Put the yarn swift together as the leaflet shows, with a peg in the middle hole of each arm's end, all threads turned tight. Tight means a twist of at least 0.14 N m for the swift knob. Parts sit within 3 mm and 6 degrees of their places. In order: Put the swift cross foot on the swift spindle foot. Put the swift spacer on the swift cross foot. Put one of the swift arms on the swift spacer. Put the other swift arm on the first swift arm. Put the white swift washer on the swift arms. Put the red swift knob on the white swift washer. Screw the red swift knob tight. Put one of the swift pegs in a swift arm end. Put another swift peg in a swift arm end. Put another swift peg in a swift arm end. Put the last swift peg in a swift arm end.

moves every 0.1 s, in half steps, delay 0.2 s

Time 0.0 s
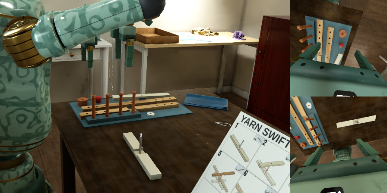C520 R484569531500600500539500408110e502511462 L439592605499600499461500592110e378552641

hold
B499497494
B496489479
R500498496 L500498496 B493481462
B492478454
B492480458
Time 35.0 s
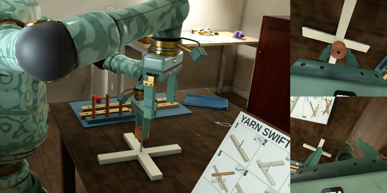C520 R512568423500600500455500411110e464526371 L503624501500600500461500592046e463572561

L500496500
hold
hold
L501500498
L501506498
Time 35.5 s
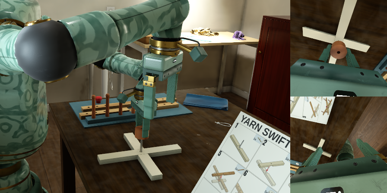C520 R512568423500600500455500411110e464526371 L503623501500600500461500592046e463572561

L498508499
L500498500
hold
hold
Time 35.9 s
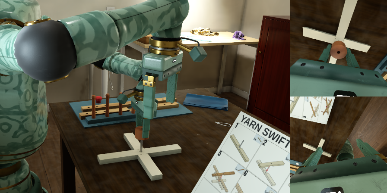C520 R511568423500600500455500411110e464526371 L503624501500600500461500592046e463572560

L498500501
hold
hold
hold
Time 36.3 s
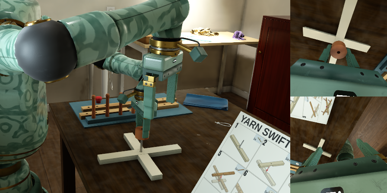C520 R512568423500600500455500411110e464526371 L503624501500600500461500592046e463572561

L498498499
L498496499
L498496501
hold
L498502501
L498506501
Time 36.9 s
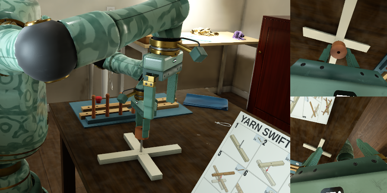C520 R512568423500600500455500411110e464526371 L503623501500600500461500592046e463572561

L500506500
hold
hold
hold
